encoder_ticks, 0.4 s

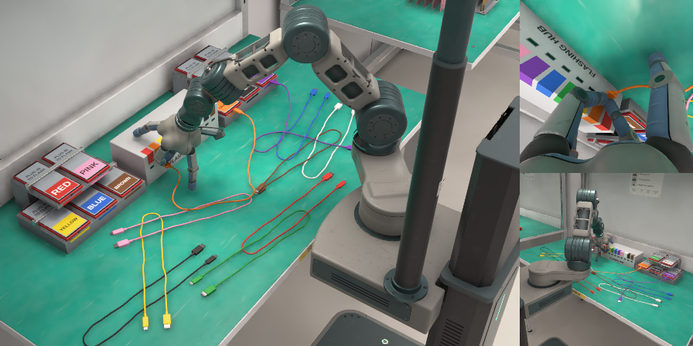R joints 49 -83 34 101 14 20 -65, 639 99 68, 48 5 -88, -2 100 4, 0, tips 0 -9 156, 98 0 156, 0 7 157, -97 0 156. Torso joints 560. Base. Camera -368 1107 1201, 44 -63 -64, -82 -58 0
2601,1109,2430,3193,2205,2272,1314,0,0,-9,156,98,0,156,0,7,157,-97,0,156,560,0,0,2048

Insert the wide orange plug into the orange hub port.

2595,1124,2440,3177,2201,2273,1306,0,0,19,134,99,0,155,0,-35,116,-97,0,156,560,0,0,2048
